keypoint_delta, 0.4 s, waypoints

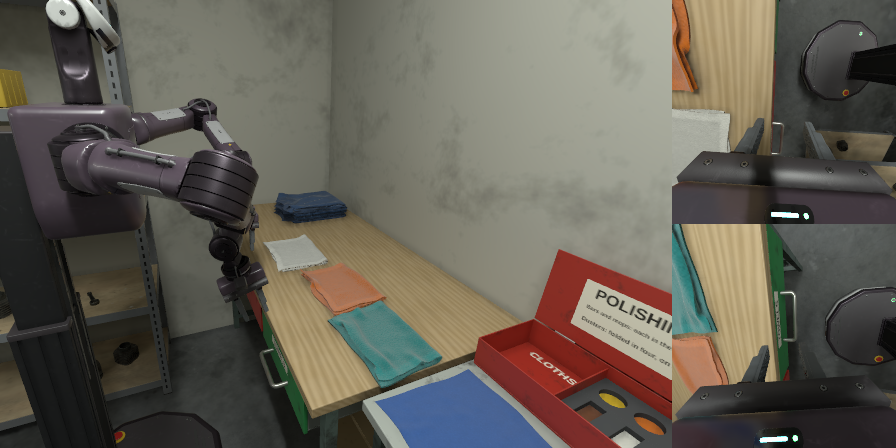R -193 526 768, 25 96 12, -86 28 -43, 42. L -299 481 1062, -1 100 1, -91 -1 -41, 56. Base. Camera 1441, 1 34 94, 100 -3 0

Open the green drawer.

R462594476537466517560486531 L500500500 B500500500
